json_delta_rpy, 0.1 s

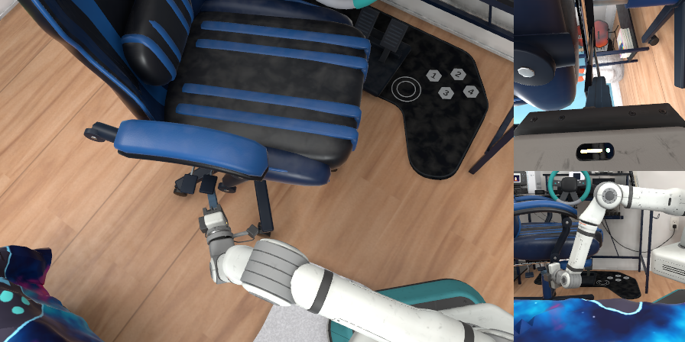R 577 478 424, 99 7 -12, -12 -1 -99, 0. Camera 162 317 1554, 37 2 -93, -16 -98 -9

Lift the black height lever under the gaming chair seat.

{"arm": {"position": {"x": 0.0, "y": 0.0, "z": 5.9}}}
